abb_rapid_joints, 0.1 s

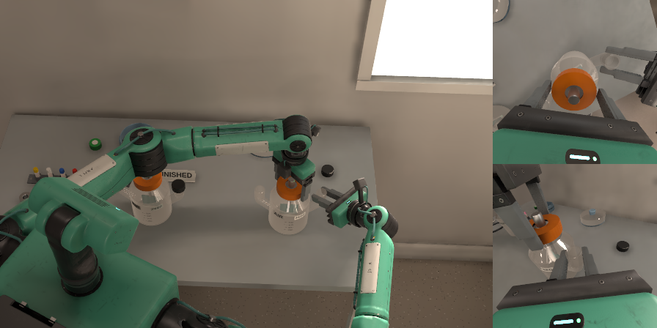R joints 42 47 -35 83 -64 61 -65, 693 -258 120, 31 89 -35, 95 -33 0, 27. L joints 89 -15 -81 45 83 -95 -140, 657 -185 157, 0 0 -100, -34 -94 0, 87. Torso joints 558. Base. Camera -417 -600 1641, 56 29 -77, 47 -88 1
T_ROB_R: MoveAbsJ [42.2,47.0,-34.7,83.1,-63.5,60.9,-64.7], vmax, fine, tool0;
T_ROB_R: g_MoveTo 26.7;
T_ROB_L: MoveAbsJ [89.0,-15.1,-81.3,45.4,82.7,-95.5,-139.8], vmax, fine, tool0;
T_ROB_L: g_MoveTo 86.9;
Set_torso [557.7];
Set_base [0.0,0.0,0.0];

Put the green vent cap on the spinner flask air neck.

T_ROB_R: MoveAbsJ [42.1,47.0,-34.6,83.1,-63.4,60.7,-64.7], vmax, fine, tool0;
T_ROB_R: g_MoveTo 0.0;
T_ROB_L: MoveAbsJ [90.3,-15.3,-80.3,45.0,83.1,-96.7,-140.1], vmax, fine, tool0;
